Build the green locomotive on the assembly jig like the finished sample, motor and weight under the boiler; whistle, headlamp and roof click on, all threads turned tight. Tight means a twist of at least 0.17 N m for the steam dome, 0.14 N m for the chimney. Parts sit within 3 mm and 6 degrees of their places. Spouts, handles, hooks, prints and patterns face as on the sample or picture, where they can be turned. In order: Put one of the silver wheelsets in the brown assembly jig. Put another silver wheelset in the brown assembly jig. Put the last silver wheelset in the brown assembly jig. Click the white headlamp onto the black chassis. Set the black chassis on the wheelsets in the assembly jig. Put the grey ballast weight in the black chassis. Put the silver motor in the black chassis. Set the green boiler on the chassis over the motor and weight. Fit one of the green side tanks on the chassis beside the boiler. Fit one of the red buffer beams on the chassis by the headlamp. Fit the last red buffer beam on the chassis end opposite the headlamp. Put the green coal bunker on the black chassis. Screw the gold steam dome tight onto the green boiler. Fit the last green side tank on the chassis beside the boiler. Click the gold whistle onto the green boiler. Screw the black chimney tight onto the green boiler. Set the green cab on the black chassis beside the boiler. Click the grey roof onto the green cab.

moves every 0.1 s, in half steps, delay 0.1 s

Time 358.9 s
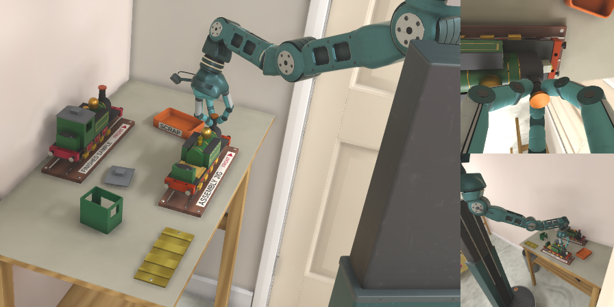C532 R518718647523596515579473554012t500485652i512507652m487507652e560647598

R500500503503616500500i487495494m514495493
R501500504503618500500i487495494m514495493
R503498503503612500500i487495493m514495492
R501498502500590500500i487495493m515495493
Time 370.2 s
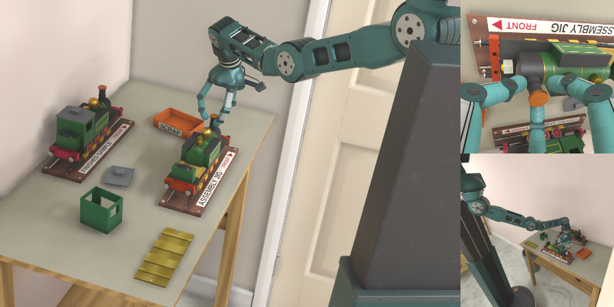C532 R518717648486596476452472417029t500477653i519511653m480512653e560647597

R498500501501468502500
R500500500
hold
hold
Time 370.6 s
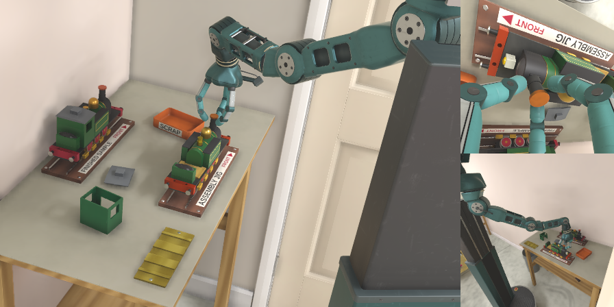C532 R518717648488596475460472413029t500477653i519511653m480512653e560648597

R500500500500502500500t500505500i495497500m505497500
R500500500500504500500
R500500500500506500500t500505500i495497500m505497500
R502500499500510500500t500505500i495497500m505497500
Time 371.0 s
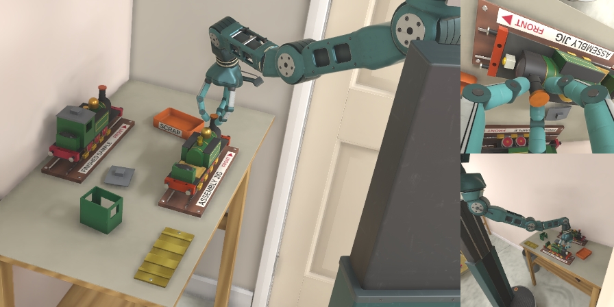C532 R518717648487596475458472414019t500482653i515509653m484509653e560648597

R502500499500524500500t500505500i495497500m505497500
R503500497500542500500t500503500i497498500m502499500
R503500497499572498500t500507496i491495494m510494494
R502502496499600498500t500514492i482490488m519489487
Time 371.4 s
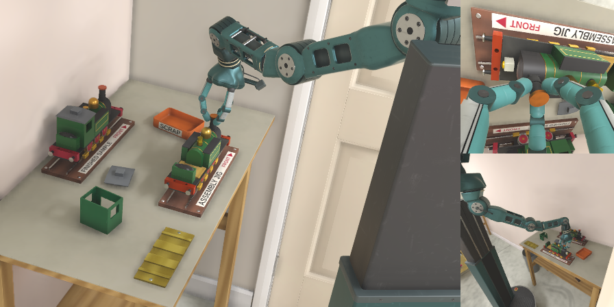C532 R518717648481596480434472430014t500485653i512507653m486508654e560648597

R502500496500614500500t500519489i476486483m525485482
R502498496500616500500i477487484
R502498496498616501500
R499498496498616501500
